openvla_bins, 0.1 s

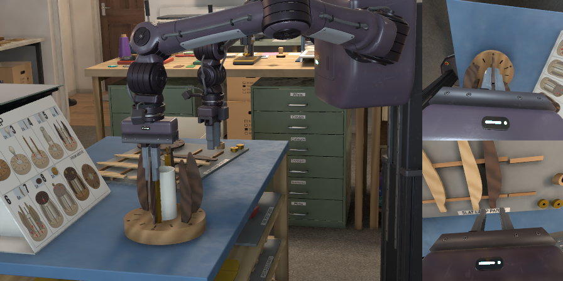R 8 11 2090, 3 97 23, 42 -22 88, 31. L -125 72 1495, 3 97 24, -97 -3 25, 4. Base. Camera 574, -4 -97 -24

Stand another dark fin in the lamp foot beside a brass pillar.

128 128 128 128 128 128 71 128 128 129 128 128 128 0 128 128 128
